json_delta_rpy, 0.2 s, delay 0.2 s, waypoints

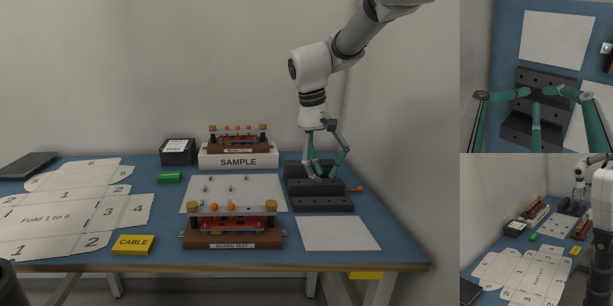R 405 -609 94, 5 -23 -97, 27 94 -21, 25, tips 0 -19 199, 17 10 200, -16 9 199. Base. Camera -218 -435 435, 91 11 -41, 10 -99 -4

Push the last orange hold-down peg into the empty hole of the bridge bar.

{"arm": {"position": {"x": 32.8, "y": -59.4, "z": -15.7}, "rotation": {"roll": -4.2, "pitch": 0.5, "yaw": 4.5}, "thumb": {"thumb_x": 0.0, "thumb_y": -0.2, "thumb_z": 0.1}, "index": {"index_x": 0.5, "index_y": 0.3, "index_z": -0.6}, "middle": {"middle_x": -0.6, "middle_y": 0.8, "middle_z": 0.1}}, "base": {"forward": -0.1, "left": -0.1, "turn_left": 0.0}}
